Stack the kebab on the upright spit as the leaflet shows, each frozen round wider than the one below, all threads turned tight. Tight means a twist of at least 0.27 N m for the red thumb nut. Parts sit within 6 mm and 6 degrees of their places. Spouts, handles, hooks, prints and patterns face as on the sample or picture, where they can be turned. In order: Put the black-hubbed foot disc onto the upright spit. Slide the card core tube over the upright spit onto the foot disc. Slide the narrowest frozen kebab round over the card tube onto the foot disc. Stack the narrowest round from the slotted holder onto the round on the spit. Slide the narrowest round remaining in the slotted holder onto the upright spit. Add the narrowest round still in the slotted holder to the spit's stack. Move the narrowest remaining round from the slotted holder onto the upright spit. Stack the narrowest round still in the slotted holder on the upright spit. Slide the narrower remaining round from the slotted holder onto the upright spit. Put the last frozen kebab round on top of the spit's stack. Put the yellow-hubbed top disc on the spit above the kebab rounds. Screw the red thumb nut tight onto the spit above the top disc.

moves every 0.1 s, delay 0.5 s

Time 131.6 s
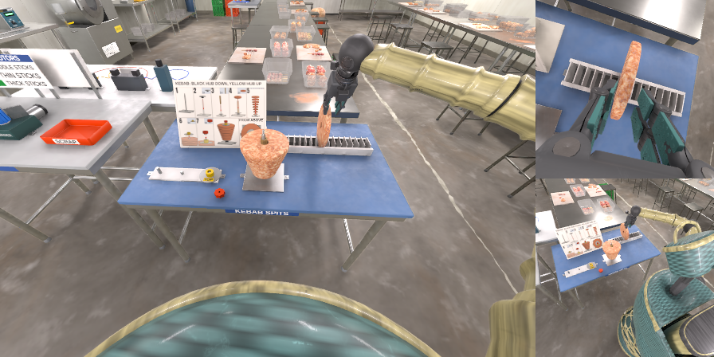C547 R556591429503588547600500495033e642552320 E506547

R500513506e499510503
R500506503
hold
hold
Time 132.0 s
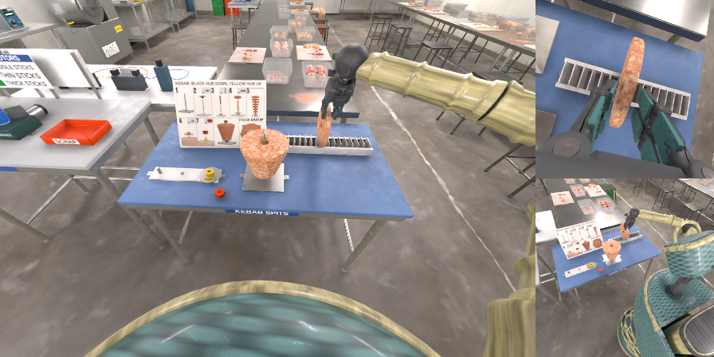C547 R556599432503589546600500494033e641554322 E506547

hold
R499500500500500500467
hold
hold
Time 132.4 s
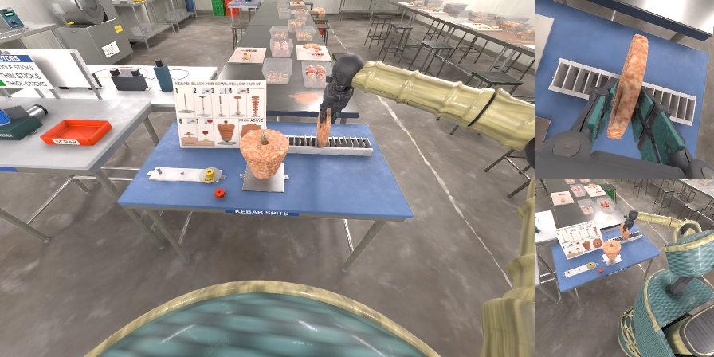C547 R557604435503589546600500494033e640558323 E506547

hold
R500500500
hold
hold
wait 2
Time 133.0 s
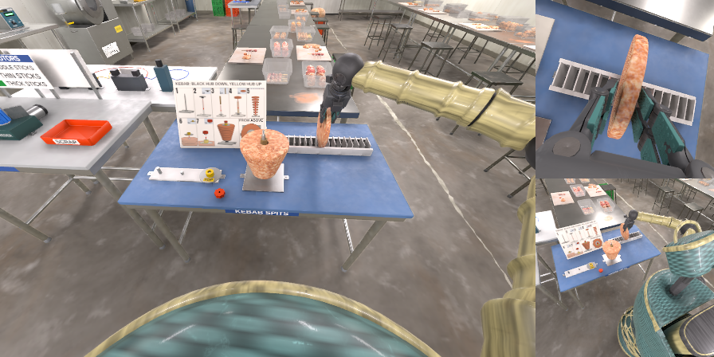C547 R557604435503589546600500494033e640558323 E506547

hold
hold
hold
R500498500
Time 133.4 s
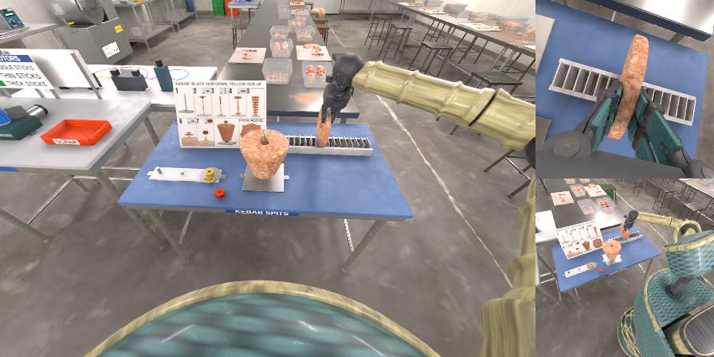C547 R557604435503589546600500494020e640558323 E506547

R500490500
R499481499500499502500
R497477497501497508500
R496480494501496514500
R494483492501495519500
R495485490500495519500
R495485488499496517500
R493483487499496517500
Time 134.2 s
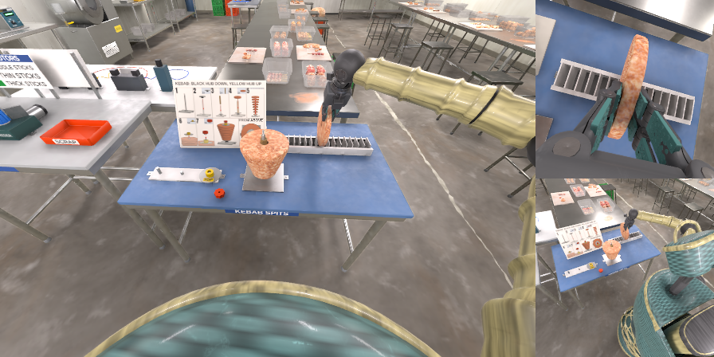C547 R557601435502589545600501494020e639557323 E506547

R491481485500496518500
R490480484500496518500e513518487
R489478482499496518500e512516487
R488477481499496518500e511513487
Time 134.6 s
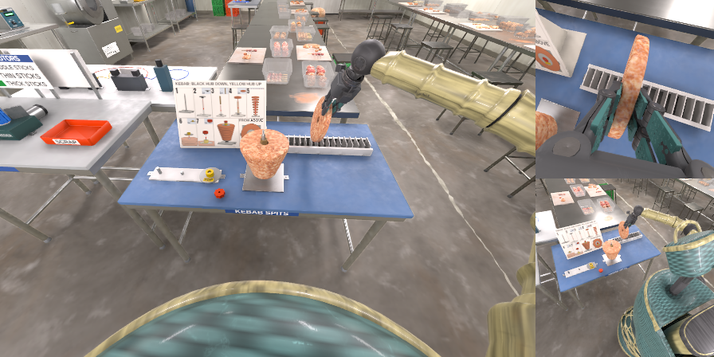C547 R555594432478587543597524501020e646561317 E506547

R486476480499496518500e510513488
R484476480498496518500
R481478479498497518500
R478481478498497519500
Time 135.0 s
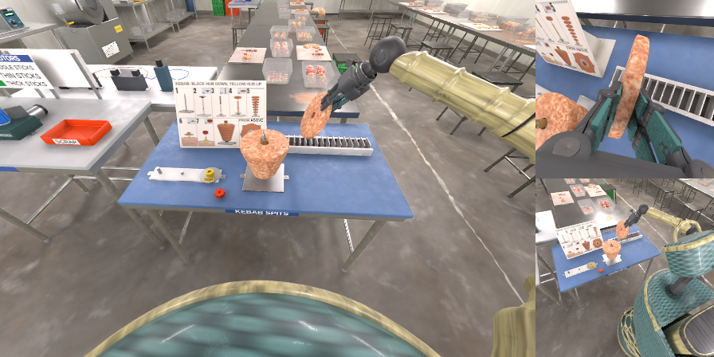C547 R551587426453579539587548506020e652567312 E506547

R476484477498497519500
R474488477498497519500
R471495477497497518500
R468503476497497518500e500533496
